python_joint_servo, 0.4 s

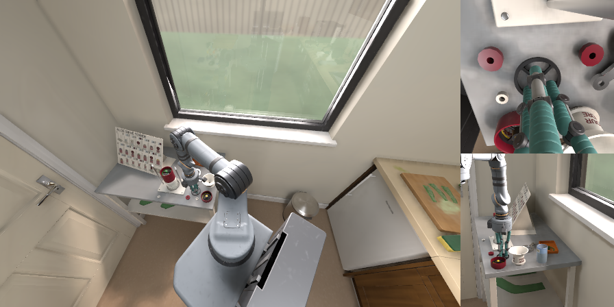R joints 56 -49 81 93 0 7 -78, 494 -170 22, 0 0 -100, 93 -38 0, 20. Torso joints 938. Base. Camera -14 106 990, 40 -53 -75, -80 -60 0
arm.servo_j([0.970, -0.849, 1.415, 1.619, -0.003, 0.129, -1.364])
arm.gripper.move(0.020)
torso.move(0.938)
base.move(0.000, 0.000, 0.000)

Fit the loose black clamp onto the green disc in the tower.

arm.servo_j([1.014, -0.917, 1.317, 1.689, -0.023, 0.161, -1.309])
arm.gripper.move(0.012)
